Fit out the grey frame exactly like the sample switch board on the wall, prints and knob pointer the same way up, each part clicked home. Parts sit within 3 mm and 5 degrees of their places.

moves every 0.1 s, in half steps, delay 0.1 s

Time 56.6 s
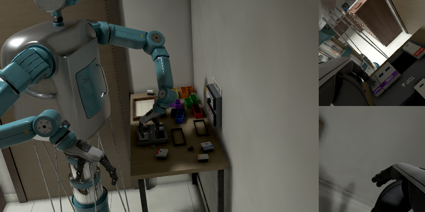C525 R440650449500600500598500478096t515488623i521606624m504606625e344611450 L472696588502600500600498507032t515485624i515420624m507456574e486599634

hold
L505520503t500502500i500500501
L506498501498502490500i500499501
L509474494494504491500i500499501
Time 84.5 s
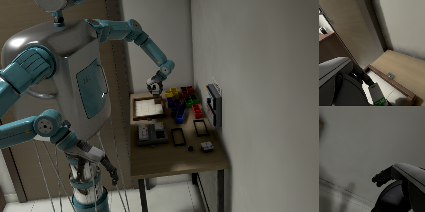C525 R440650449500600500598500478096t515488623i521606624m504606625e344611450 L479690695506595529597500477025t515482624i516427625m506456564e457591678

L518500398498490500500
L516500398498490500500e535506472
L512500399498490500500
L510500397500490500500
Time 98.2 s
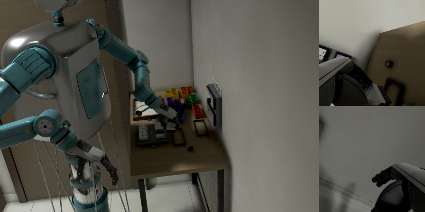C525 R440650449500600500598500478096t515488623i521606624m504606625e344611450 L494687587507596528402501522025t515481624i515427625m506455563e458628651

L449522540502456502500
L473526518502474502500
L489516505
L496506501
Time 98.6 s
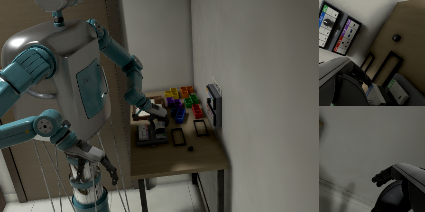C525 R440650449500600500598500478096t515488623i521606624m504606625e344611450 L485691594498596529400500492025t515481624i515427625m506455563e453632650

hold
hold
L501508496505502503500
L503516493509504504500
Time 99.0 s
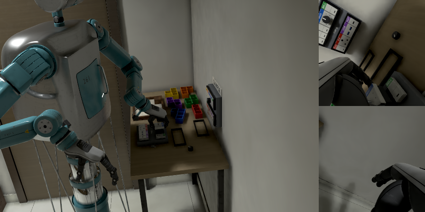C525 R440650449500600500598500478096t515488623i521606624m504606625e344611450 L485692594497595531400499493025t515481624i515427625m506455563e453632649

L501520496
L500520500
L500518500
L500516500
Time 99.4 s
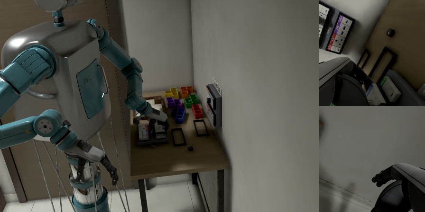C525 R440650449500600500598500478096t515488623i521606624m504606625e344611450 L485696594497594533400499494025t515481624i515427625m506455563e453633647

L500518500
L500518498
L500512498t500480496
hold
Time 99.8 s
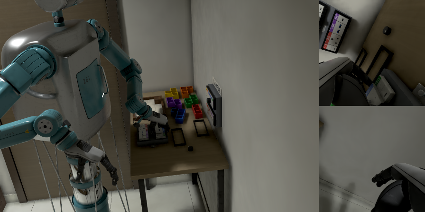C525 R440650449500600500598500478096t515488623i521606624m504606625e344611450 L485699594497594533400499494025t515481624i514427625m506455563e452634647

hold
Lt501490498i502510498
Lt501500500i501500500
Lt500501500i500499500
Lt500501500i500498500
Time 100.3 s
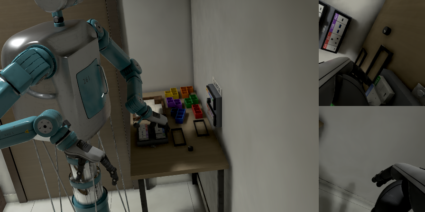C525 R440650449500600500598500478096t515488623i521606624m504606625e344611450 L485699594497594533400499494028t515483624i514426625m506455563e452634647

Lt500501500i500498500
Lt500502500i500497500
Lt500503500i500496500
L500502502t500502500i500496500
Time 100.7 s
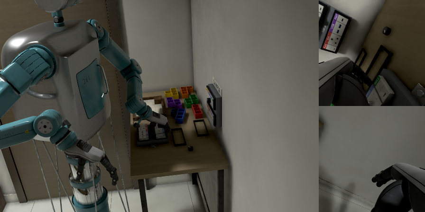C525 R440650449500600500598500478096t515488623i521606624m504606625e344611450 L485700593497594533400499494031t514485624i514424625m506455563e452634647

Li500496500
hold
L499498504494500499500
L500492510481500498500i500500501
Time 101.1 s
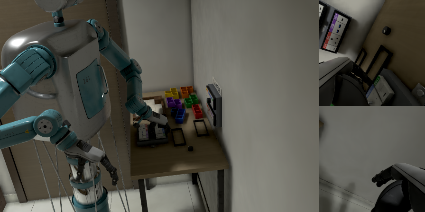C525 R440650448500600500598500478096t515488623i521606624m504606625e344611450 L485700594497595532400499494033t514486624i514420625m506455563e452634648

L499486515473500498500t500499500m500501503
L500484516470500496500i501501500m500501507e489466560
L498486517469500497500t501499500m500502507
L500486516469500497500m500501507
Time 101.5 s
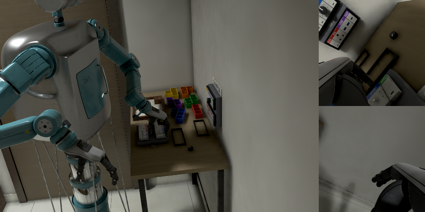C525 R440650449500600500598500478096t515488623i521606624m504606625e344611450 L485697596499599511400500494032t515486624i515421625m506456569e449627660

L499488513477500497500m500500505
hold
L500500500498500500500
Lm500500501
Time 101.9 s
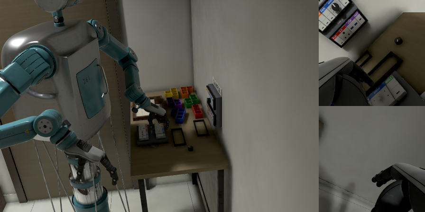C525 R440650449500600500598500478096t515488623i521606624m504606625e344611450 L484695598500600500400500494031t515485624i515421625m506457573e447624665

hold
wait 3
L502498500
hold
hold
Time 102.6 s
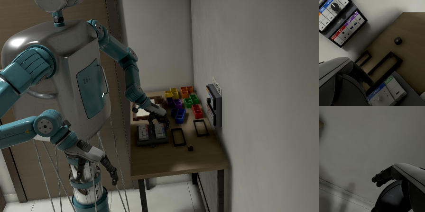C525 R440650449500600500598500478096t515488623i521606624m504606625e344611450 L485695597500600500400500494031t515485624i515421625m506457574e447624665

hold
Lt500495500i500505500
Lt500489500i500511500
Lt500488500i500512500
Lt500498500i500502500
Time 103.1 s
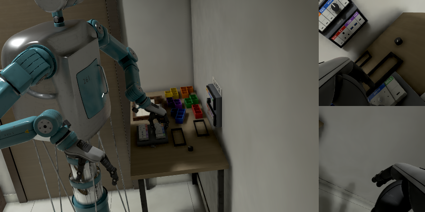C525 R440650449500600500598500478096t515488623i521606624m504606625e344611450 L485695597500600500400500494018t515477624i515430625m506457574e447624665

Lt500492498i501508498m500500498
Lt500498500i500503500m500500501
Lt500497500m500500501
Lt500499500i500501500m500500501
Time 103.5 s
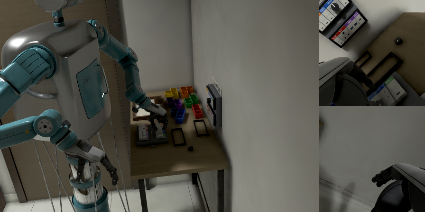C525 R440650449500600500598500478096t515488623i521606624m504606625e344611450 L485695597500600500400500494012t515473624i515434625m506457574e447624665

Lt501489497i502510497m500500497
Lt500499500i500502500m500499500
L500504500t500494499i500506499m500500499
L498512500t499505502i498494502m500500502
L498520500i499495501
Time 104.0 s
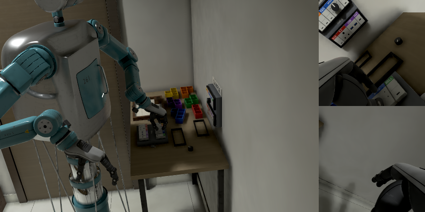C525 R440650449500600500598500478096t515488623i521606624m504606625e344611450 L485696597500600500400500494004t515467623i516440624m506456573e447624665

L498524500t500505501
L497528503t500505501i499494501
L495526503t500506501
Li500493502
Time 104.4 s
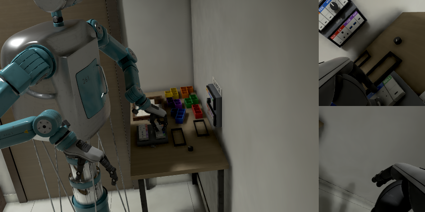C525 R439650448500600500598500478096t515488623i521606624m504606625e344611450 L485697597501600500400501494006t515468623i516439624m506457574e447624664

Lt501507502i499492502
Lt501508502i499491502
L497512503t501515502i499483502
L498486502t501524502i499475502
L518466500t501532500i500467499
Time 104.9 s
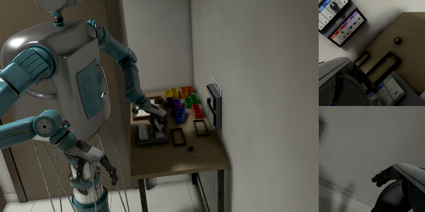C525 R440650448500600500598500478096t515488623i521606624m504606625e344611450 L484696597500600500400500494016t515475624i515431625m506457574e447624665

L554454496t500518499i501482498e530480497
L578466493500498500500t499505499i500496499e540484487
L592488492t499497500i500504501e540492477
L580506492500498500500i500505501
